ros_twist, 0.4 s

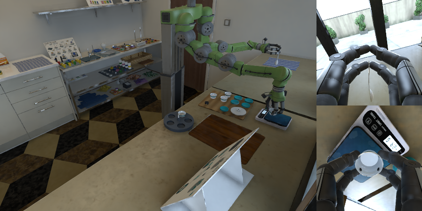R 722 -231 71, 9 7 -99, -56 83 0, 31, tips 19 -23 146, 18 23 146, -18 23 146, -18 -23 146. L 664 450 265, 94 -33 0, -32 -91 -26, 0, tips 18 7 146, 18 -6 146, -18 -7 146, -18 8 147. Base. Camera 630 -1421 759, -46 71 -54, 85 52 -5

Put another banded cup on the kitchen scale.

right_twist: {linear: {x: 0.001, y: -0.001, z: -0.036}, angular: {x: 0.00, y: 0.00, z: 0.00}}
right_gripper: {position: 0.028}
right_thumb: {thumb_x: 0.001, thumb_y: -0.014, thumb_z: 0.004}
right_index: {index_x: 0.003, index_y: 0.019, index_z: 0.005}
right_middle: {middle_x: 0.003, middle_y: 0.017, middle_z: 0.005}
right_ring: {ring_x: 0.003, ring_y: -0.019, ring_z: 0.005}
left_twist: {linear: {x: 0.000, y: 0.000, z: 0.000}, angular: {x: 0.00, y: 0.00, z: 0.00}}
left_gripper: {position: 0.000}
left_thumb: {thumb_x: 0.000, thumb_y: 0.000, thumb_z: 0.000}
left_index: {index_x: 0.000, index_y: 0.000, index_z: 0.000}
left_middle: {middle_x: 0.000, middle_y: 0.000, middle_z: 0.000}
left_ring: {ring_x: 0.000, ring_y: 0.000, ring_z: 0.000}
cmd_vel: {linear: {x: 0.000, y: 0.000}, angular: {z: 0.000}}
